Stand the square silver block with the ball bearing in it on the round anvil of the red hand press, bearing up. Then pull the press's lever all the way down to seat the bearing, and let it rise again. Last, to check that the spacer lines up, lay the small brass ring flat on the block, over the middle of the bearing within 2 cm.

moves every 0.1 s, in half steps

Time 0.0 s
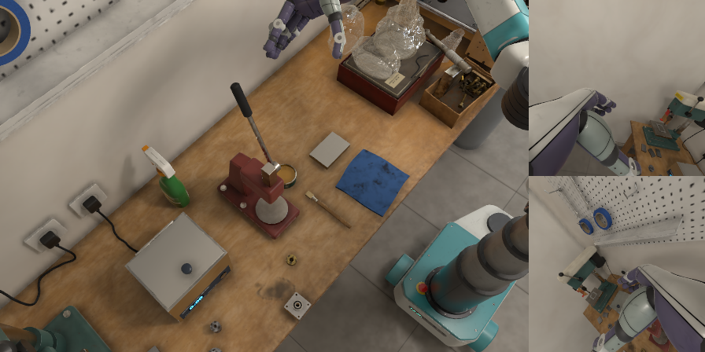C562 R512626375480542412408523531093t515490622i521603619m504605623r487605619l472601598e600643455 L573640235424555534541500591093t515510622i521397619m504395623r487394619l472399598e667681226

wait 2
Ri501500500r500493502l500498501
Ri502500500m501500500r500464501l501481507
Rm502500500r501441485l504457503
Ri502500500m502500500r503438464l509439482
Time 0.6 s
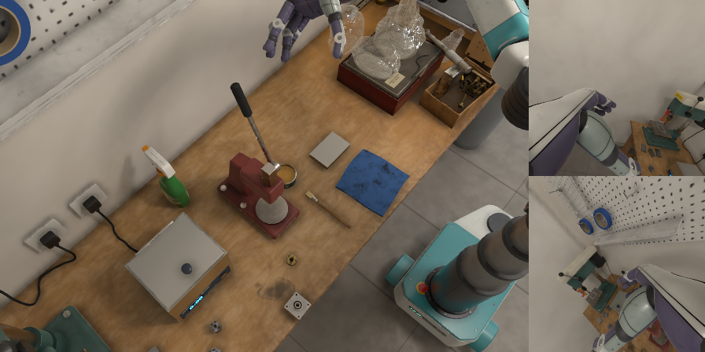C562 R512626375480542412408523531093t515490622i523603619m505605623r487572621l472583605e600643455 L573640235424555534541500591093t515510622i521397619m504395623r487394619l472399598e667681226

Rr505459461l509450468
Rr503483471
Rr501497489l503492483
Rr500499495l502498494
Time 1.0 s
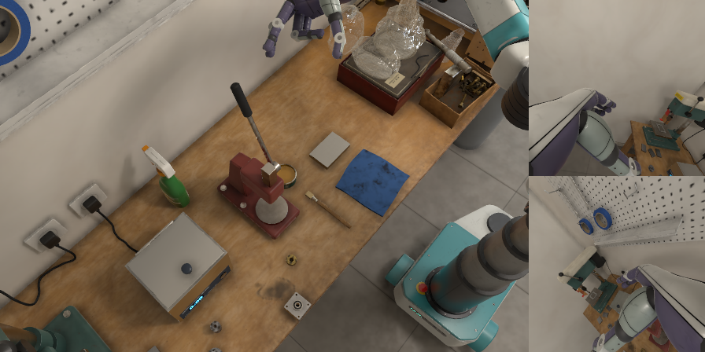C562 R512626375480542412408523531093t515490622i524603619m506605623r491532581l481533574e600643455 L573640235424555534541500591093t515510622i521397619m504395623r487394619l472399598e667681226

R494510495503500500500t500504500i500497501m500496500r500499497l501499497
R485524486508502497500t500507500i500494502m500493500r500499497
R474544475514504494500t500510500i500491503m500490500 L500500500
R462560464520506491500t500511500i500492502m500489500
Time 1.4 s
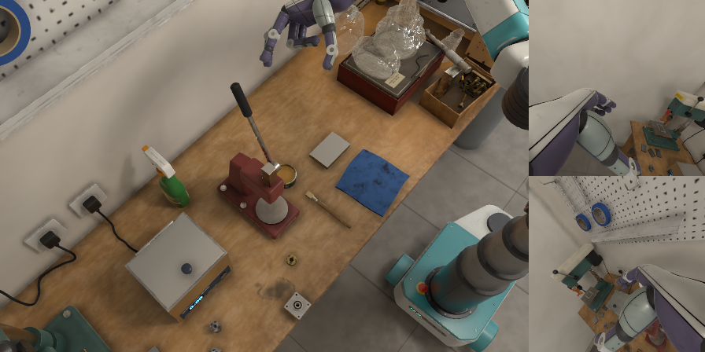C562 R509632372480548414409523534087t515497622i524598621m506599623r491532579l481532571e597640454 L573641235424555534541500591093t515510622i521397619m504395623r487394619l472399598e667681226

R458574457522506491500t500507500i500491502m500495500
R456580456522506491500t500505500i500496501m500495500
R461586457522506491500t500503500i500497501m500496500 L501498501
R468586458522506494500i500496501m500498500 L506496503
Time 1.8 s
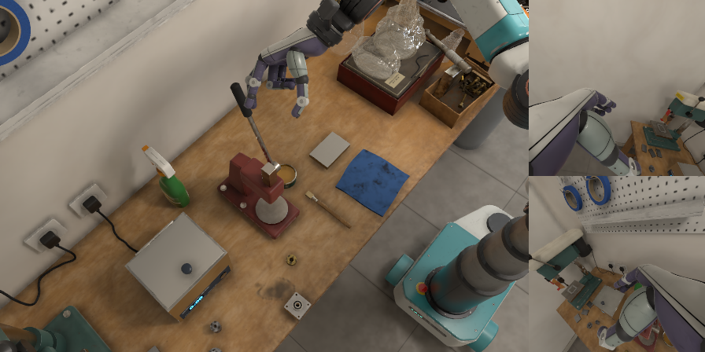C562 R499650363481563425412524542072t515504622i524591623m506591623r491532579l481532571e584635448 L573641235424555533540500592093t515510622i521397619m504395623r487394619l472399598e668681226

R469588460523508497500t500511500i499491501m500494500r500499496l501500497 L503498503
R469592460521508498500t500501500i500499500m500499500r500500499l501500500 L497500500
R472594460521506498500t500505500i500499500m500496500r500500499l501500500
R478594460520506499500t500496500i500505500m500502500r500500501 L499498501
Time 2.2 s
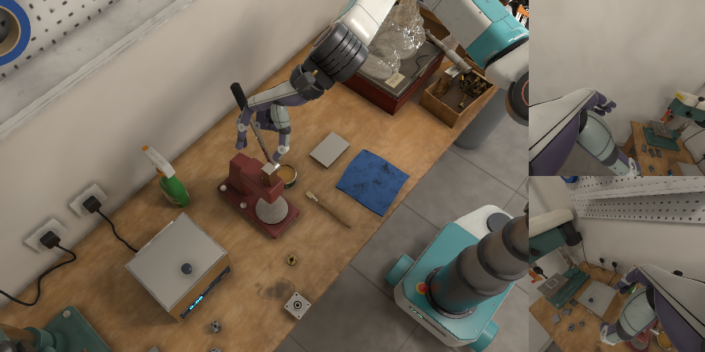C562 R492671354480575437415519549063t515509622i524586623m506588623r491531577l482532570e570637441 L573641235424555534541500591093t515510622i521397619m504395623r487394619l472399598e667681226

R486594462517506500500
R490596458516506501500
R494598453514504502500 L501500499
R502598455513504504500
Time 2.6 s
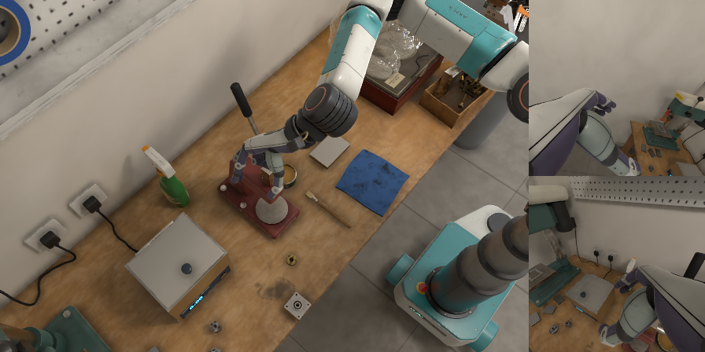C562 R490689347478581446417513554067t515507622i524589623m506589623r491531578l482532570e557647432 L573640235424555534541500591093t515510622i521397619m504395623r487394619l472399598e667681226

R509596459511504505500t500499500 L501498501
R516596460509504505500
R522598463507504507500
R529596464504504507500 L501500501
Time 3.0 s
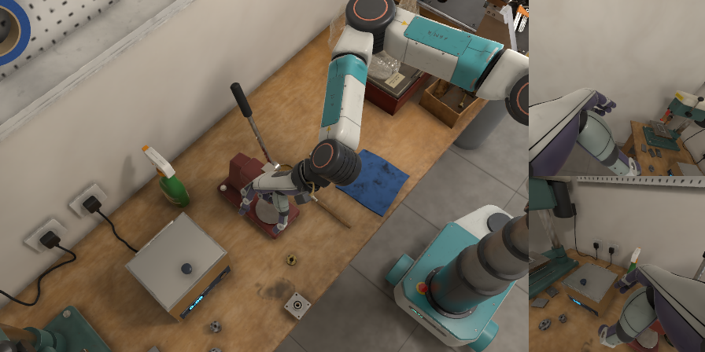C562 R492714337473585454418505558069t515506622i524589623m506589623r491531578l482532570e549662423 L573640235424555534540500591093t515510622i521397619m504395623r487394619l472399598e667681226

R537594464502504507500
R544592465500504508500
R549590466499504507500e492564462
R554586469496504507500
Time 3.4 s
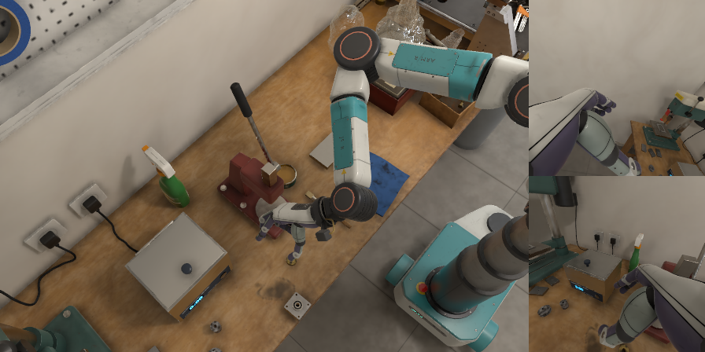C562 R500732330467583456420500560069t515506622i524589623m506589623r491531578l482532570e546676415 L574640235424555534540500591093t515510622i521397619m504395623r487394619l472399598e667681226

R561580470493504507500
R571580474490504507500
R573572475490504507500
R569564477490504507500
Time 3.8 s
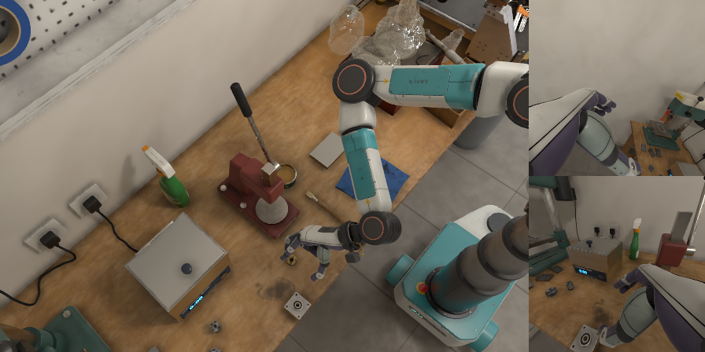C562 R515751323461578452422499562069t515506622i524589623m506589623r491531578l482532570e548692408 L573640235424555534541500591093t515510622i521397619m504395623r487394619l472399598e667681226

R556550481492504506500
R541536489494502503500e528552491
R522520494496502502500e523536499
Re510516501 L501498501
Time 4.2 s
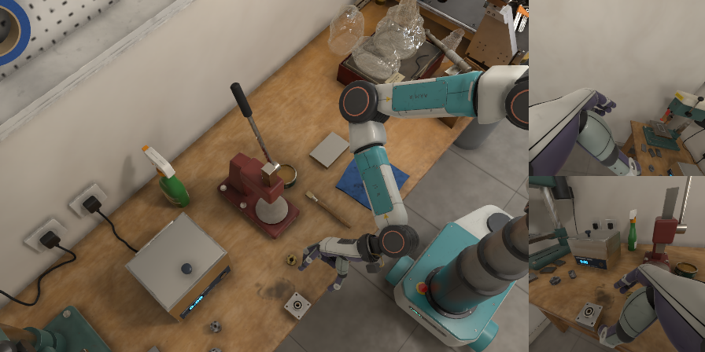C562 R524759320457575449423500564069t515506622i524589623m506589623r491531578l482532570e553703405 L574640235424555534541500591093t515510622i521397619m504395623r487394619l472399598e667681226

R500500500
hold
hold
hold
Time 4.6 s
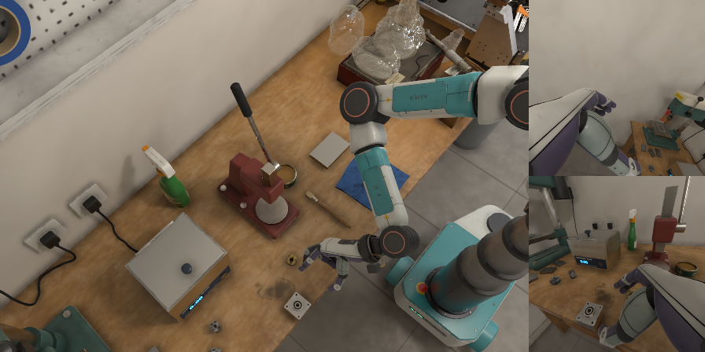C562 R524759320457574449423500564069t515506622i524589623m506589623r491531578l482532570e553703405 L573640235424555534541500591093t515510622i521397619m504395623r487394619l472399598e667681226

L500500500
hold
R501498501
R503498503
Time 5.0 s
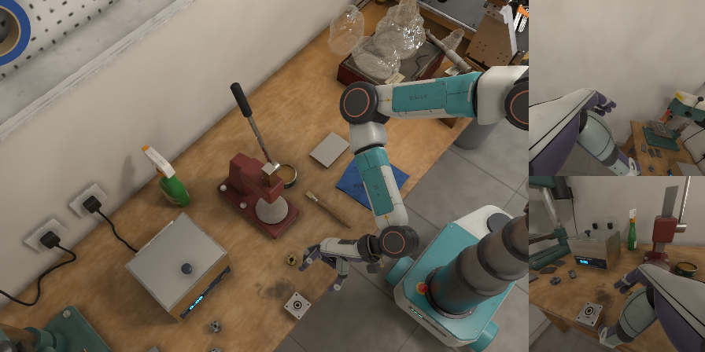C562 R524759320457574449423500564069t515506622i524589623m506589623r491531578l482532570e553703405 L573640235424555534541500591093t515510622i521397619m504395623r487394619l472399598e667681226

hold
hold
R490512488e508516491
R477526472500502500500e519536480
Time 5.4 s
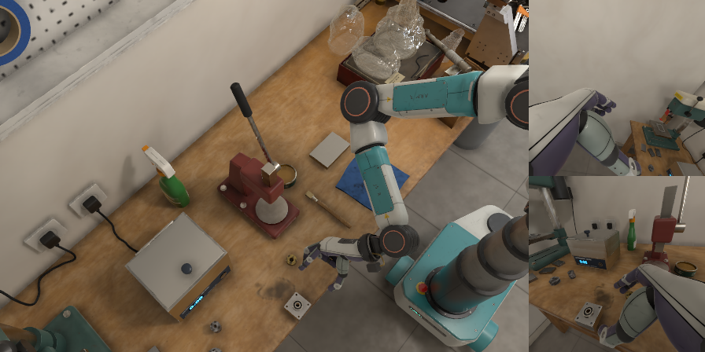C562 R523760319457574449423500564069t515506622i524589623m506589623r491531578l482532570e554704405 L573640236424555534541500591093t515510622i521397619m504395623r487394619l472399598e667681226

R468538461500504500500e527552468
R463544457500504500500e524550457
R469542463
R477534472499502501500
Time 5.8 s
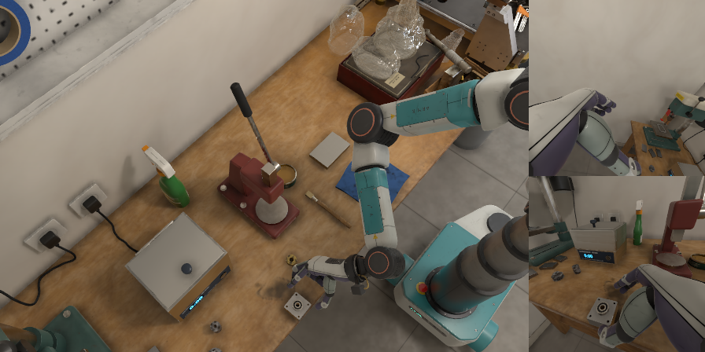C562 R516769311456575450425500566069t515506622i524589623m506589623r491531578l482532570e559714396 L574640235424555533540500592093t515510622i521397619m504395623r487394619l472399598e668681226

R483532484e516526477
R486532489500502500500e522528485 L497500500
R493530493
R494524495 L501498501
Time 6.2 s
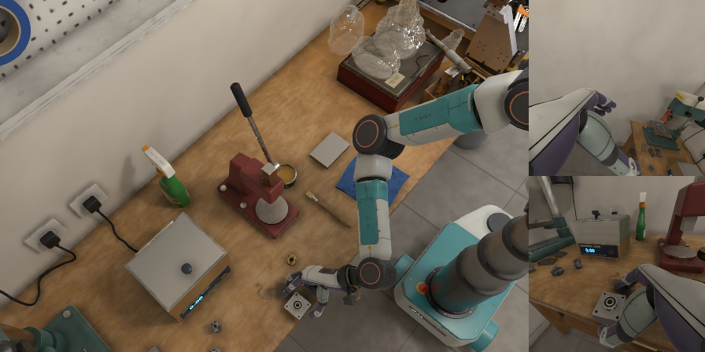C562 R513777308455574450426500567069t515506622i524589623m506589623r491531578l482532570e562719392 L573641235424555534541500591093t515510622i521397619m504395623r487394619l472399598e667681226

R497514497
R499504499
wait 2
Rt500502500m500498500
Rt500506500i500496500m500495500
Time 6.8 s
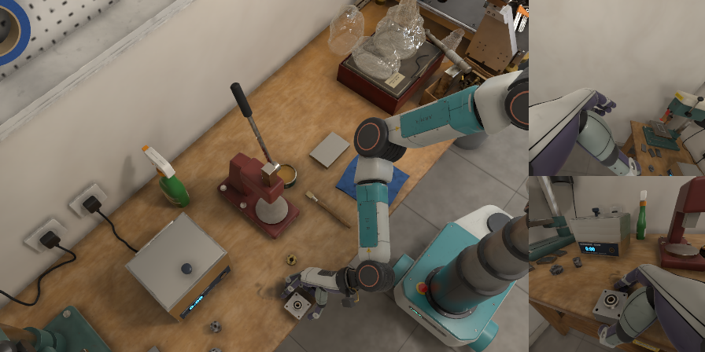C562 R512778307455574451426500567068t515506622i524589623m507589623r491531578l482532570e563720391 L573640235424555534541500591093t515510622i521397619m504395623r487394619l472399598e667681226

Rt500509500i500493500m500491500
Rt500511500i500490500m499488500
Ri500489500m499488500
Rt500499500i500495500m499495500
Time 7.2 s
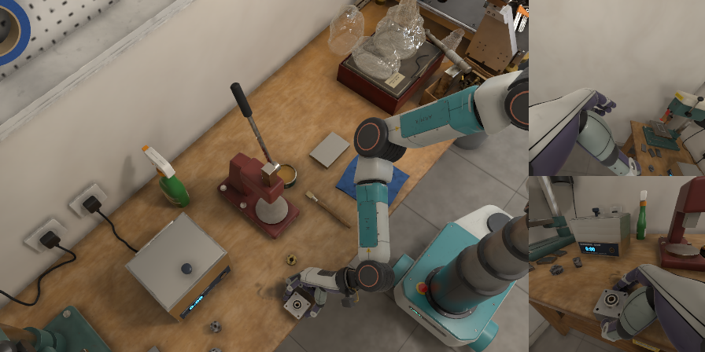C562 R512778307455574451426499567049t515516622i523579623m507581623r491531578l482532570e563720391 L573641235424555534541500591093t515510622i521397619m504395623r487394619l472399598e667681226

Rt500492500i500496500m499495500
Rt501505499i500495500m499495499r500500498l500500499
Rt502520496i499489499m499488497r500499496l501499497
Rt502532491i499484497m499483495l502499496
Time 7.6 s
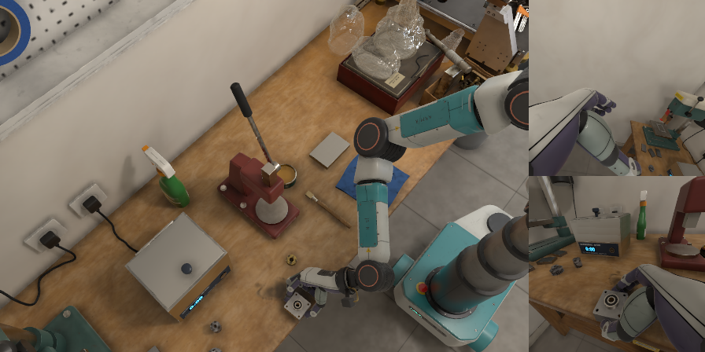C562 R512778307455574450426500567046t515515622i524576623m507577622r491531577l482532569e563720391 L573641235424555534541500591093t515510622i521397619m504395623r487394619l472399598e667681226

R504498501t502528492r500499496
R507482504t502531490i498480496m499481495r500499496l502500496
R509462511t503530491m499482495r500499496l501499496
R518448522t503528492i498483497m499484496r500499496
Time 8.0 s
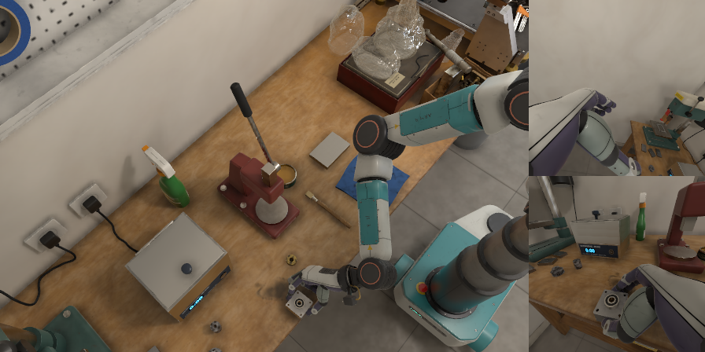C562 R513775308455574450426500567044t515516622i523574623m507575622r492530573l483531564e562719393 L573641235424555534541500591093t515510622i521397619m504395623r487394619l472399598e667681226

R531446537500502500500t503525493i499486498m499487497r500499496l501499496
R536450558500508500500t502521495i499489499m499490498r500499496
R532458574500518500500t502517496i500491499m500491498r500499496l501500497e527498556
R519474576500528500500t501513497i500492499m500493498r500499496e549520544
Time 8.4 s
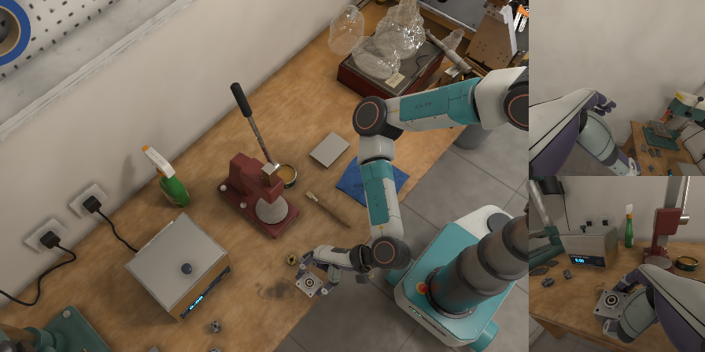C562 R520764320452575453430500571045t515516622i523575623m506576623r492529569l484530560e564715404 L573641235424555534541500591093t515510622i521397619m504395623r487394619l472399598e667681226

R506488575500534500500t501510498i500493499m500494498r500500496l500501499e557532529
R499494574499536501500t501508499i499494500m500495499r500500496l500501499e557534521
R498498572500538503500m500494499l500501499e558534514
R499496571501538501500t501513498i499492499m499493499e561534508
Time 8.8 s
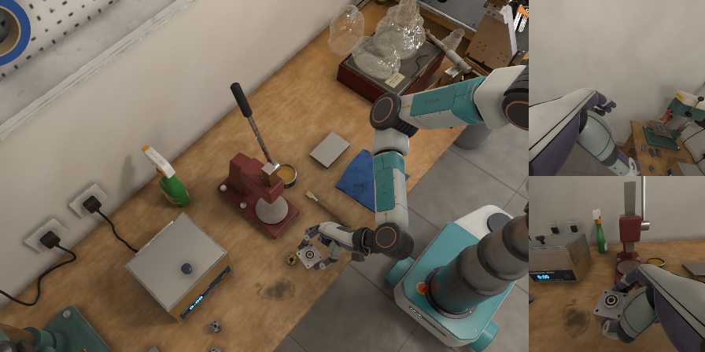C562 R520762336442574467451500587046t515514622i523575623m507576623r492528565l483531557e576722409 L573641235424555534541500591093t515510622i521397619m504395623r487394619l472399598e667681226

R499496571500538500500r500501497e564534502
R499496571500538500500t501511498i500494499m500495499e564534500
R499496571501536501500t501510498e563532494
R499496568501534501500t501512498m500494499e563532485
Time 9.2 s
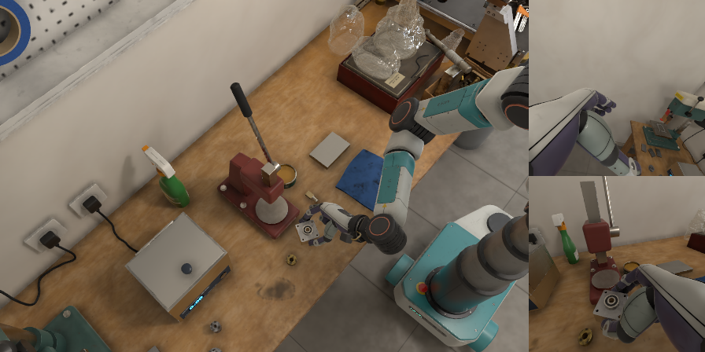C562 R520762353435574484477500597046t515514622i524575623m507575623r492529564l483531557e590729409 L573641235424555534541500591093t515510622i521397619m504395623r487394619l472399598e667681226

R499496562500532500500t501513497i499493499e559530478
R499496548500526500500t501514497m499493498e547524476
R498496534501518501500i499492499e535518478
R499498518501510501500e518510487
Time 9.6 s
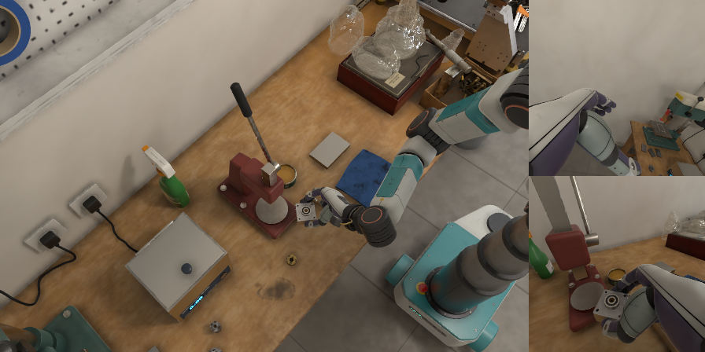C562 R520761364434575497496500600045t515515622i523575623m506575623r492529564l483531557e601734405 L573640235424555534541500591093t515510622i521397619m504395623r487394619l472399598e667681226

Rt501515497i500491499m500492498
Rt501516497
Ri499490499
hold
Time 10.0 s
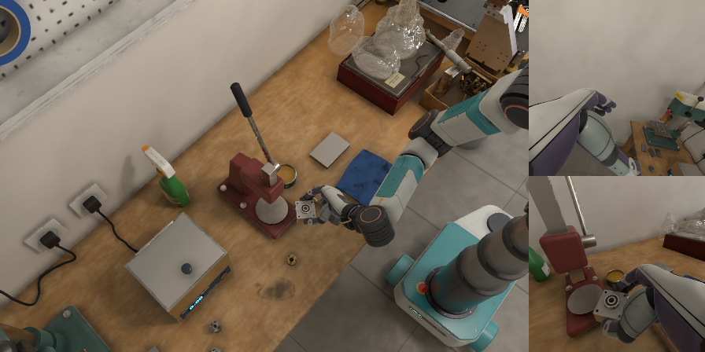C562 R520761365433574498497500600045t515515622i524575623m506575623r492529564l483531557e601735404 L573641235424555534541500591093t515510622i521397619m504395623r487394619l472399598e667681226

hold
R500498497
Rt502514497i500491499
hold
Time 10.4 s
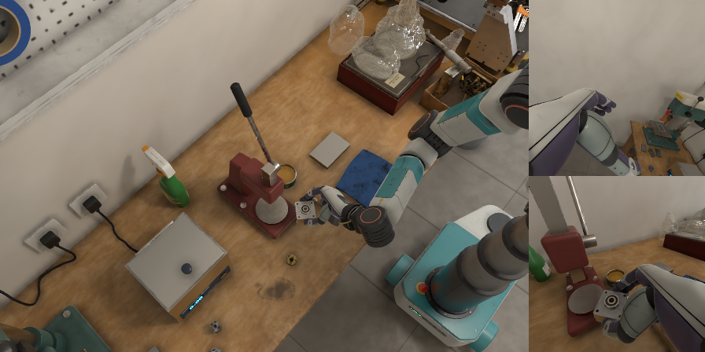C562 R520761364433574498497500600045t515515622i523575623m506575623r492529564l483531557e601735404 L573641235424555534541500591093t515510622i521397619m504395623r487394619l472399598e667681226

hold
R483500506t501513498i499492499m500493498e504506490
R463504510e505510477
R449506513t501512498e505512466
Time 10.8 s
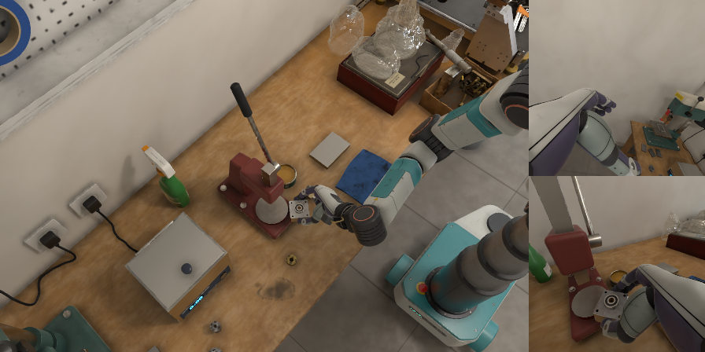C562 R514762366433574498497500600045t515515622i523575623m507575623r492529564l483531557e602736401 L573640235424555534541500591093t515510622i521397619m504395623r487394619l472399598e667681226

R442508517e494508472
R441508519e477500484
R442508517t501514498e467494494
R455508513
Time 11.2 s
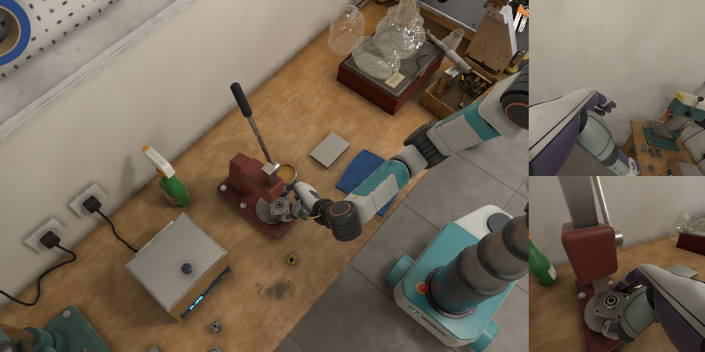C562 R502764370433575498497500600045t515514622i523574623m507575623r492529564l483531557e597736397 L573641235424555534541500591093t515510622i521397619m504395623r487394619l472399598e667681226

R471510511
R482514508
R487514505
R494508503
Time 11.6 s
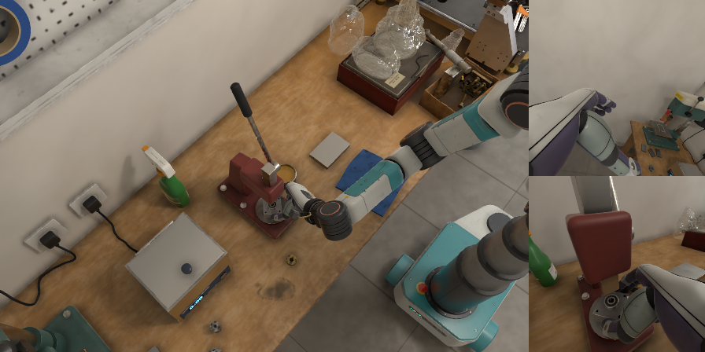C562 R498767371433574498497500600046t515514622i523574623m507575623r492529564l483531557e595736396 L573641235424555534541500591093t515510622i521397619m504395623r487394619l472399598e667681226

hold
R501498501
hold
Rt501510498i499494499m500495499
R500498500t500504500i500498500m500498500r500500499
Rt500499500i500501500m500501500r500500499
R500496500r499500500
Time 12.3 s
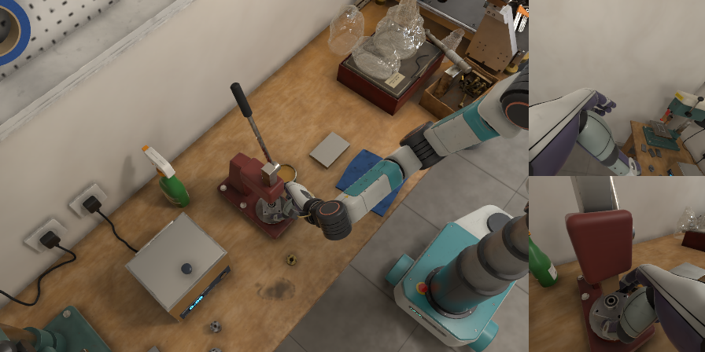C562 R497767371433574498497500600048t515513622i523576623m507576623r493529564l483531557e595736396 L573641235424555534541500591093t515510622i521397619m504395623r487394619l472399598e667681226

Rt500499500i500501500m500501500r499500500
Rt500499500i500501500m500501500r500500499
R503498500t500497500i500503500m500503500r500500499
R518488501t500494500i500508500m500508500r500500503l500500503
R540476502t500494500i500510500m500509500r499501506l500500505
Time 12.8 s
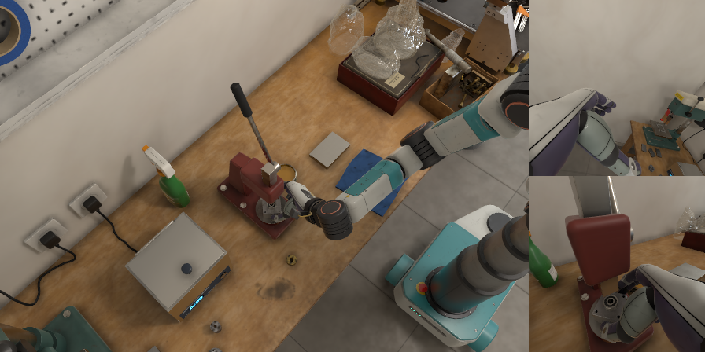C562 R499766371433574498497500600055t515510622i523579623m507580623r492529565l483531557e596736397 L573641235424555534541500591093t515510622i521397619m504395623r487394619l472399598e667681226

R555462503499500501500t500497500m500507500l500501510
R558452503499500504500t500500499l500500506e533500526
R550434503499502513500r500500506
R535418500498504520500t500501500r500500505l500501502e539510493
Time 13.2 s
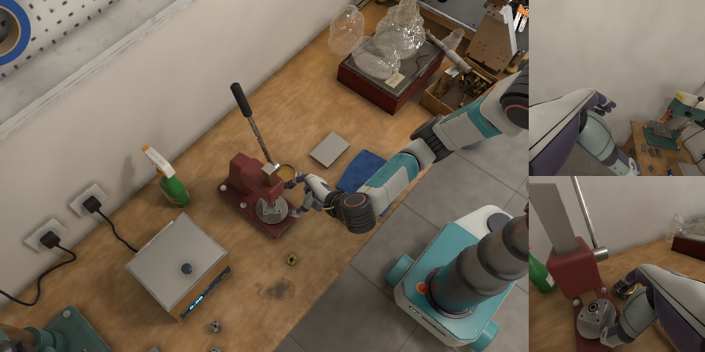C562 R510755371430571498497501600065t515507622i523587623m507586623r492530572l482531564e603736402 L573641235424555534541500591093t515510622i521397619m504395623r487394619l472399598e667681226

R524404501497506527500l500501502e548518463
R517396502497508533500r500502503l500501506e536516465
R510392507498506534500l500501505e520510473
R500394514497506533500r500501502e508508477
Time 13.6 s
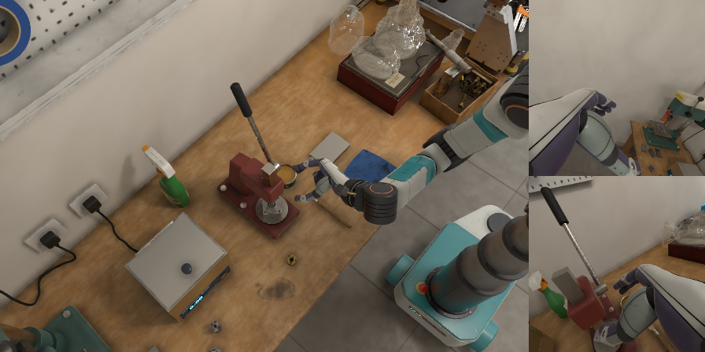C562 R514733372416554500501503600064t515507622i523587623m507587623r492531577l482532569e611739395 L573641235424555534541500591093t515510622i521397619m504395623r487394619l472399598e667681226

R489396523497506533500e487502490
R478400532498506531500e470496505
R467406541498506528500e458490513
R459412546496504524500e454486517
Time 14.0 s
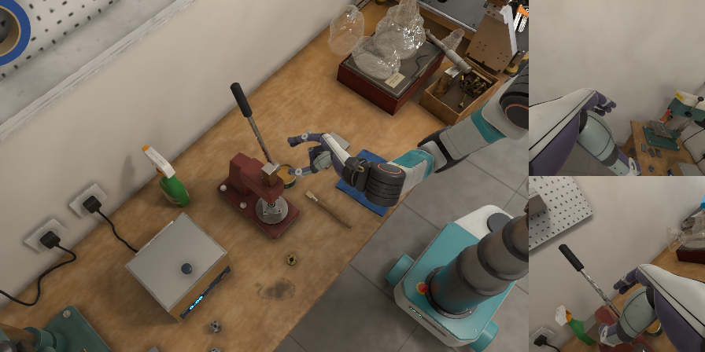C562 R509711379406535503505505600064t515507622i523587623m507587623r492531579l482532570e605739395 L573640235424555534541500591093t515510622i521397619m504395623r487394619l472399598e667681226

R455416551498504523500e451484517
R453416552498504523500e451484517
R458422551498504520500e452482516
R462430546496502518500e457482514
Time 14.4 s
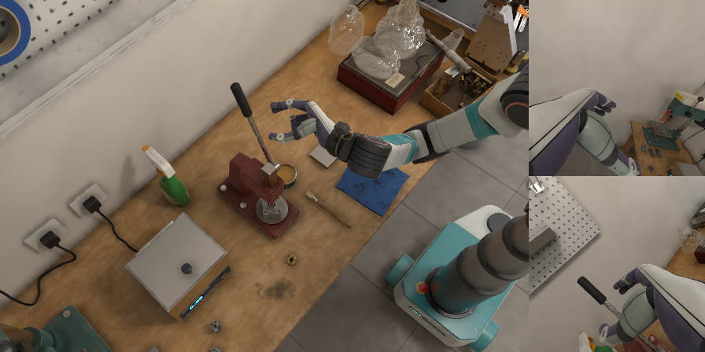C562 R501694389402521504506508600064t515507622i523587623m507587623r492531579l482532570e594735399 L573641235424555534541500591093t515510622i521397619m504395623r487394619l472399598e667681226

R471448536498502514500e468486511
R481464523499502510500e478490506
R489480512500502506500
hold
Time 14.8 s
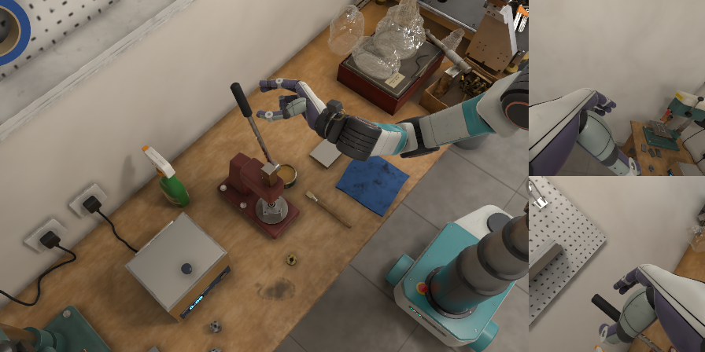C562 R495683396401512506507510599064t515507622i523587623m507587623r492531579l482532570e589732401 L573641235424555534541500591093t515510622i521397619m504395623r487394619l472399598e667681226

hold
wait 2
Rt501501500
Rt516509501i501509498m500505500r499500501
Rt542530496i502528490m499515500r498506514l499501505
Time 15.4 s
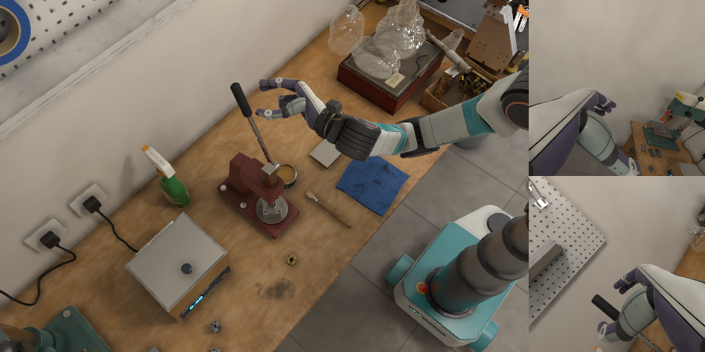C562 R495683396401511506507510599064t523511623i524591622m507589623r491531579l482532570e589732401 L573641235424555534541500591093t515510622i521397619m504395623r487394619l472399598e667681226

Rt554553480i503543479m499538493r493546539l492519526
Rt540571463i502539476m498553479r493585530l482556530
Rt502572454i501528478m498546475r493596504l477577511
Rt485550467l484569488
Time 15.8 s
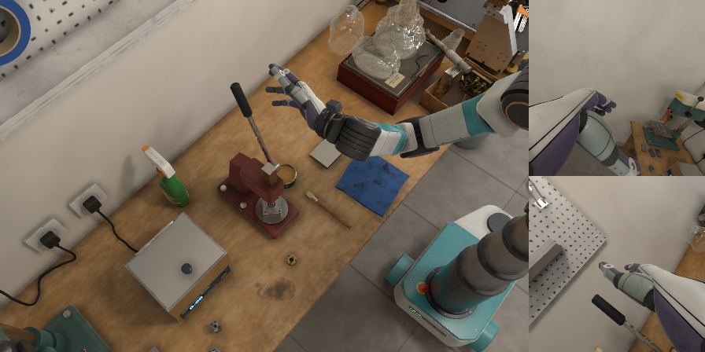C562 R495683396401511506507510599036t569589584i526637597m505643603r483619611l462594600e589732401 L573641235424555534541500591093t515510622i521397619m504395623r487394619l472399598e667681226

Rt485523484i500504496m499507494l493534485
Rt495505497i500493506m500497503r500511490l500510492
Rt501498502i498477515m500485512r501498500l501502498
Rt502497503i498465516m500465516r502479511l503491506
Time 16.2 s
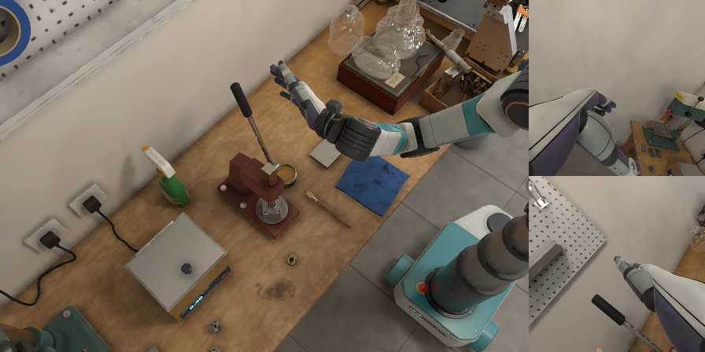C562 R495684396401511506507510599016t560601576i525625605m504638607r483635600l460615586e589732401 L573641235424555534541500591093t515510622i521397619m504395623r487394619l472399598e667681226

Rt505494504i498462509m501460513r503461514l505476510
Rt503497502i499473503m501464506r502463509l506468510
Rt504497501m500479501r502470501l504474504
Rt502499500i499492499m500489499r501484499l502484500
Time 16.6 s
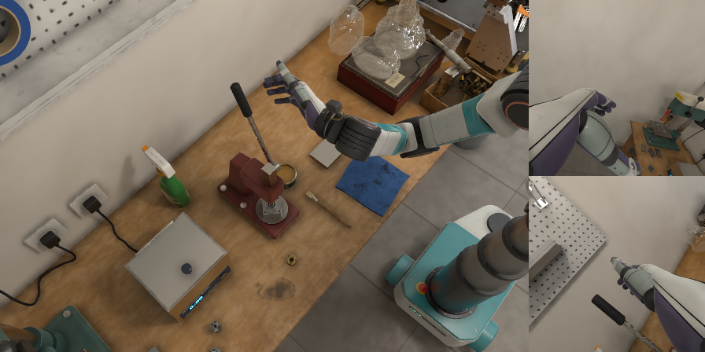C562 R495684396401511506507510599000t564597579i524592611m505597617r486592611l466583597e589732401 L573641235424555534541500591093t515510622i521397619m504395623r487394619l472399598e667681226

Rt501499501m500494499
R499500501l501495499
R482500502
R463502504
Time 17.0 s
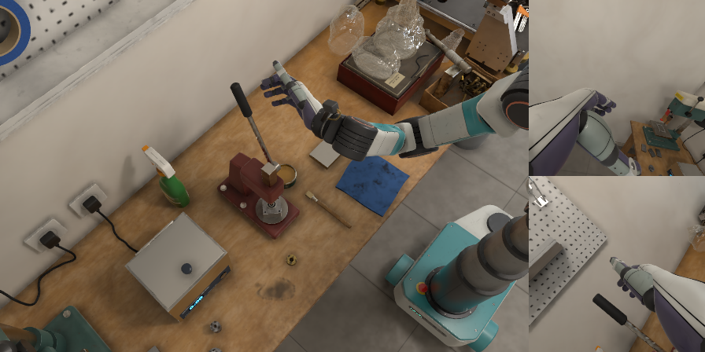C562 R492684396401511506507510599000t564596580i523589610m505593616r486587611l467577596e588732400 L574640235424555534541500591093t515510622i521397619m504395623r487394619l472399598e667681226

R442504506
R431506506500498500500e463482498
R434506503e462482500
R445504497e467484494
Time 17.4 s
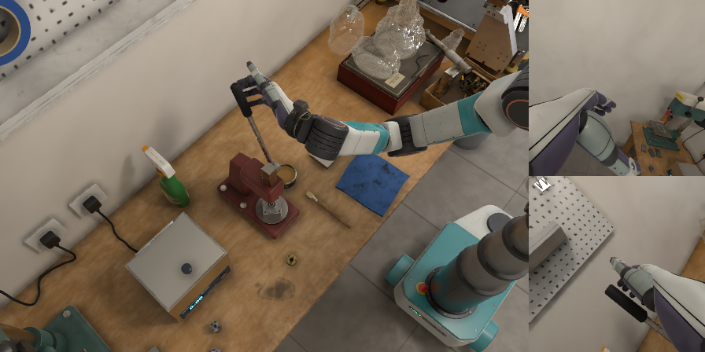C562 R478685397401511505506510599000t564596580i523589610m505593616r486587611l467576596e581729400 L573641235424555534541500591093t515510622i521397619m504395623r487394619l472399598e667681226

R459502491e471488490
R471500487
R486500492
hold
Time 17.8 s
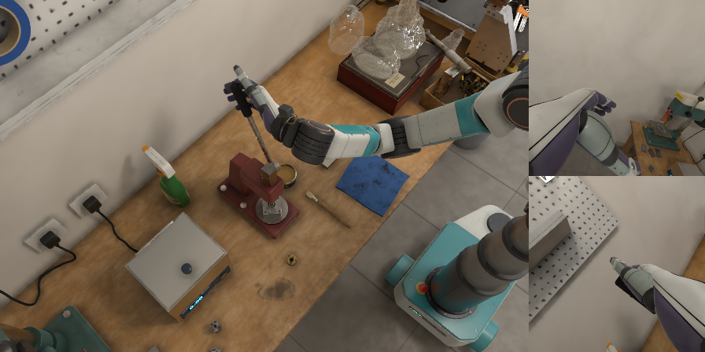C562 R472685395401511505506510599000t564596580i523589610m505593616r486587611l467576596e576727397 L573641235424555534541500591093t515510622i521397619m504395623r487394619l472399598e667681226

R500500500
hold
R501498499501500501500i500494499m500494499r500494499l501495500
R510494490503494506500i499485497m500483497r501484497l502487498
R519492480506490508500i499485497l502487497
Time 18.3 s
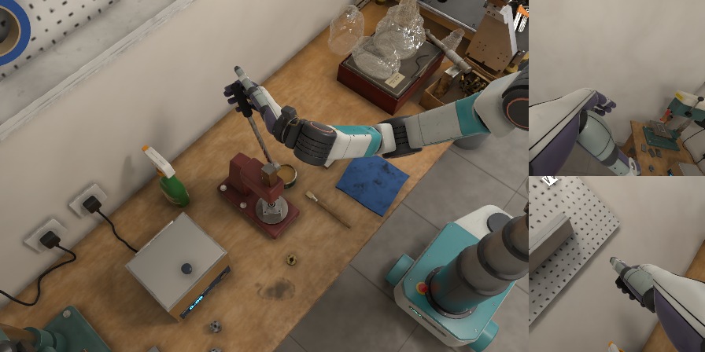C562 R474685394400509503503508600000t564596580i523580609m505583615r487577610l468569595e577728398 L573641235424555534541500591093t515510622i521397619m504395623r487394619l472399598e667681226

R527488471509486511500i500499500m500484496r501485495l500501500
R531486464510484512500i500496499m500496499r500496499l500497499e532506525
R541486459513480515500i500496499m500495498r500496498l500497499e541506536
R550486456516476518500t499500500i500494498m500495498r500496498l501496499e551508540
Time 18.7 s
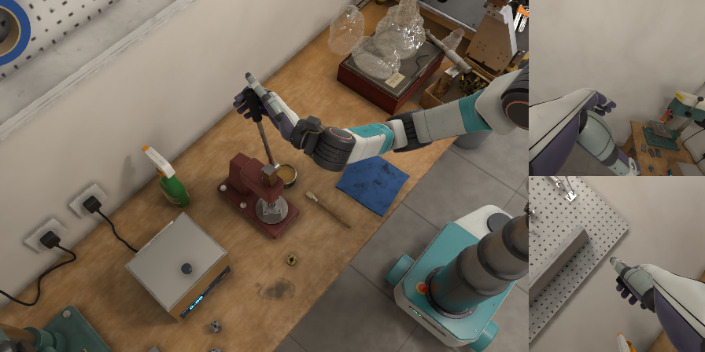C562 R481682385401499489489498599000t564596580i522574607m505573612r487568607l469566594e584729403 L573641235424555534541500591093t515510622i521397619m504395623r487394619l472399598e667681226

R554492452518474519500i500494498m500494497r500495498l501496499e556506542
R555494450519474518500i500494498m500494497r501495498l501496499
R555500453520474516500t498501499i500495498m500495498r501496498
R555504453520474516500t497502499m500497499l500497499e558494544
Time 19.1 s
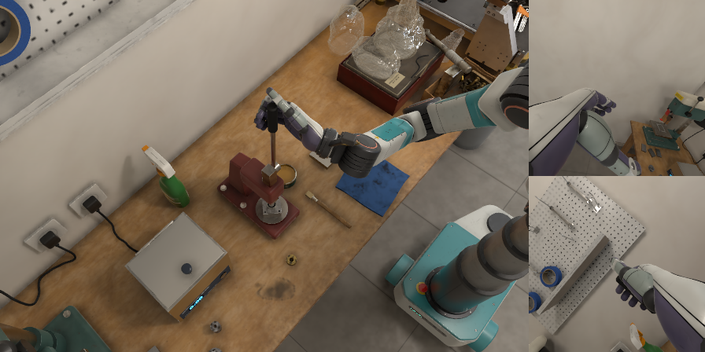C562 R491681376405491471473483595000t563596580i522568605m505566609r488563604l469564594e596730412 L573640235424555534541500591093t515510622i521397619m504395623r487394619l472399598e667681226

R555508453523474516500t496502499i500498499m500498499e554488545
R555512456524474515500t496502499l500499499e554486542
R554518457523474513500e552486538
R554522457524476512500t497501499l500499500e546482535
